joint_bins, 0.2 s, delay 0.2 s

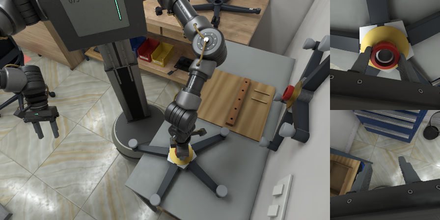R joints 101 29 -147 144 -71 -63 38, 410 -333 174, 56 -13 -82, -23 -97 0, 56. L joints 82 15 -115 66 -62 4 42, 591 189 67, 0 0 -100, 98 -21 0, 54. Torso joints 914. Camera 896 90 884, -54 9 -83, 25 97 -7

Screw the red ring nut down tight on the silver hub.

128 127 127 128 128 128 129 129 134 124 111 132 141 137 59 98 128
